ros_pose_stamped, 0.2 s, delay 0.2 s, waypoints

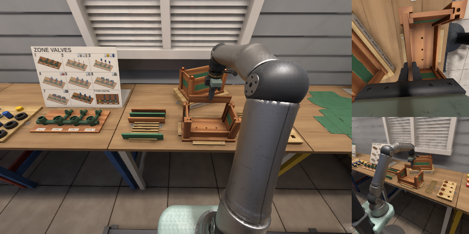R 595 -32 1022, 0 0 -100, -100 1 0, 10. Base. Camera 14 151 1446, 71 1 -71, 1 -100 0
pose: {position: {x: 0.5954, y: -0.0319, z: 1.0224}, orientation: {x: 0.704, y: -0.710, z: 0.000, w: 0.001}}
gripper: {position: 0.0099}
base: {forward: 0.0000, left: 0.0000, turn_left: 0.000}

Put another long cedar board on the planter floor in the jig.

pose: {position: {x: 0.5954, y: -0.0319, z: 1.0064}, orientation: {x: 0.702, y: -0.713, z: 0.001, w: -0.001}}
gripper: {position: 0.0000}
base: {forward: 0.0000, left: 0.0004, turn_left: 0.000}
